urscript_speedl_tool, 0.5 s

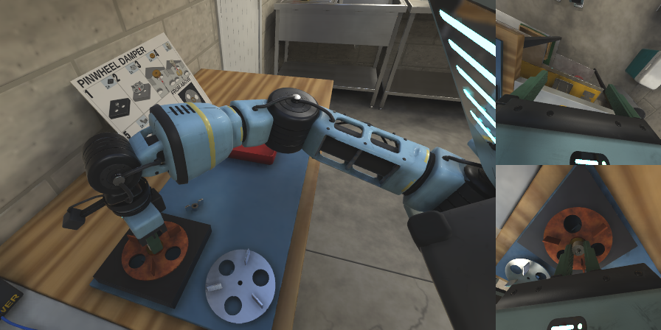R -207 447 281, 0 100 -1, -68 0 73, 20. L -20 344 -127, 0 100 0, -10 0 -99, 110. Base. Camera 510, -3 67 75, 100 4 0

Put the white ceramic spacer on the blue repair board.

speedl(in_tool([0.000, 0.000, -0.041, 0.00, 0.00, 0.00]), a=5) # right
rq_move(255) # right
speedl(in_tool([0.000, 0.000, 0.000, 0.00, 0.00, 0.00]), a=5) # left
rq_move(0) # left
set_base([0.000, 0.000, 0.000])
